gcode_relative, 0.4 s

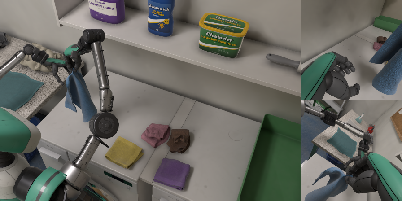R 529 -5 1218, 0 4 -100, 1 100 4, 0, tips 20 44 123, 22 59 127, 4 47 123, -13 47 122, -28 49 109. L 585 120 1050, -37 -54 -76, -82 57 -1, 32, tips 15 -25 124, 21 -71 125, 4 -74 125, -12 -75 122, -27 -77 109. Base. Camera -224 -719 2066, 62 30 -72, 44 -90 0

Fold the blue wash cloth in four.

T2 G91 G1 X18.0 Y-35.0 Z-2.5 A-3.9 B2.8 C-5.7 S39.5
T2 M100 (thumb) 0.1 6.9 1.2
T2 M100 (index) 0.0 -3.5 0.1
T2 M100 (middle) 0.0 -1.4 0.0
